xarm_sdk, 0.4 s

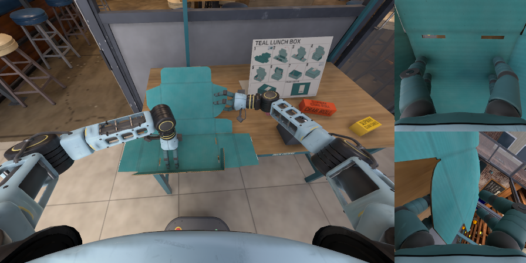R 623 -90 895, 27 93 -25, -44 35 83, 59, tips 18 -37 120, 19 38 120, -19 38 120, -19 -38 120. L 419 106 794, 0 0 -100, 100 6 0, 112, tips 19 66 131, 19 -66 131, -19 -67 131, -19 66 131. Base. Head 0 54. Camera 124 -1 1355, 58 0 -81, 0 -100 0
right.set_servo_cartesian([623.3, -89.8, 895.4, 107.1, 30.1, 172.5])
right.set_gripper_position(450)
right.move_thumb(18.2, -37.3, 120.0)
right.move_index(18.6, 38.0, 120.1)
right.move_middle(-18.6, 38.1, 120.1)
right.move_ring(-18.6, -38.2, 120.1)
left.set_servo_cartesian([418.8, 105.7, 794.4, 179.9, 0.1, 93.2])
left.set_gripper_position(850)
left.move_thumb(18.9, 66.3, 131.1)
left.move_index(18.6, -66.5, 131.0)
left.move_middle(-18.6, -66.8, 131.3)
left.move_ring(-18.6, 66.3, 131.2)
base.move(0.0, 0.0, 0.0)
head.move(0.0, 54.3)

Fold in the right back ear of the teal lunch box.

right.set_servo_cartesian([633.1, -134.7, 844.6, 115.1, 15.8, 161.4])
right.set_gripper_position(457)
right.move_thumb(18.4, -38.4, 119.9)
right.move_index(18.6, 37.9, 120.0)
right.move_middle(-18.6, 37.9, 120.0)
right.move_ring(-18.6, -38.5, 120.2)
left.set_servo_cartesian([418.9, 106.6, 785.0, 179.9, 0.0, 94.0])
left.set_gripper_position(774)
left.move_thumb(19.5, 64.4, 131.9)
left.move_index(18.6, -60.8, 133.0)
left.move_middle(-18.6, -61.6, 133.5)
left.move_ring(-18.6, 64.6, 132.0)
base.move(0.1, 0.0, 0.0)
